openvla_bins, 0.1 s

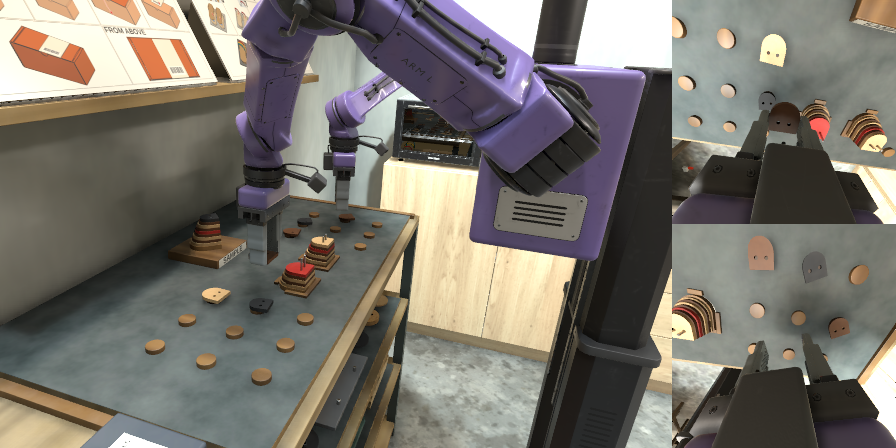R 13 -54 1107, -4 93 35, -4 -35 93, 50. L -122 48 799, -5 93 35, 32 -32 89, 41. Base. Camera 443, 4 -93 -36

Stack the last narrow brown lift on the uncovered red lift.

131 126 143 128 120 125 135 136 124 136 128 128 128 104 128 128 128
